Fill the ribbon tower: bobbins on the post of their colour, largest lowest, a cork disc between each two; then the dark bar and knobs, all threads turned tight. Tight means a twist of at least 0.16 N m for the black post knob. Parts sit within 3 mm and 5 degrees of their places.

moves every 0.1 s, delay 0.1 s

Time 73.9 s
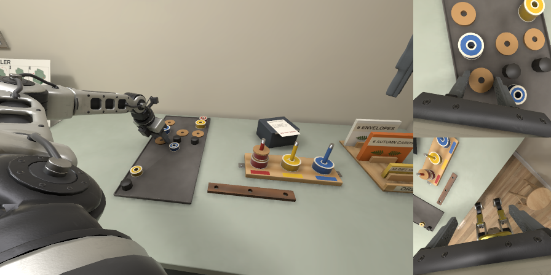C534 R563521294500600500567500426110e583489228 L455611413522590538586500449050e415536331 E548534

hold
hold
L500500500500501500496
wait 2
L501485500
L505471500
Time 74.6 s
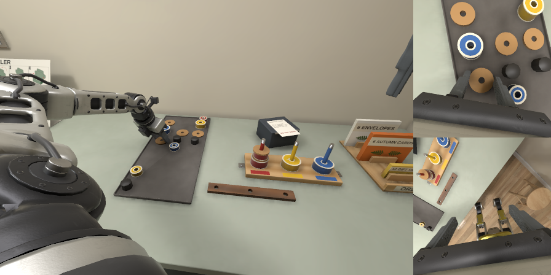C534 R563521294500600500567500426110e583489228 L455611413523590537586500449050e415535331 E548534

L519468498499501500500
L536474496499502500500
L546479495500503500500
L550482494500504500500
L551484493500505500500
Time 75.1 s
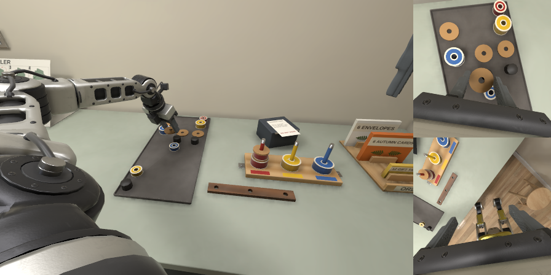C534 R563521294500600500567500426110e583489228 L471596411524590536584500446050e418537333 E548534

L552484493500505500500
L551484493500505500500e524510516
L551485492500506500500
L551485492501506500500
L551486490500507500500
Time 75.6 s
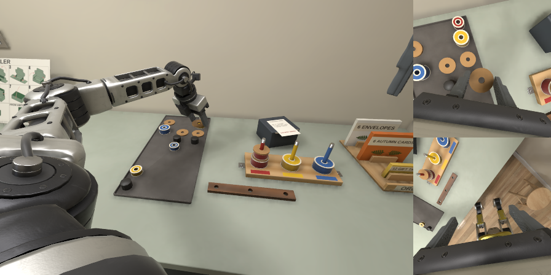C534 R563521294500600500567500426110e583489228 L499587407527590534578500437050e432543342 E548534

L551487489500508500500
L551488487500509499500
L551490483500509499500
L550493479500509500500
L548495476500510500500
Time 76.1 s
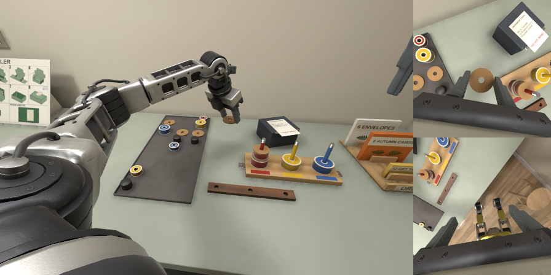C534 R563521294500600500567500426110e583489228 L527580399533590529567500426050e451545347 E548534

L547497473500510500500
L546498471500510500500
L545500470500509500500
L545501470500509500500
L544501469500509499500
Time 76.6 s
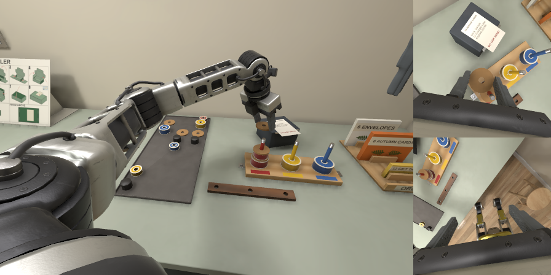C534 R563521294500600500567500426110e583489228 L553579384537590523553500415050e468547348 E548534

L542501470500509499500
L536502473500508500500
L522501483500505500500
hold
hold
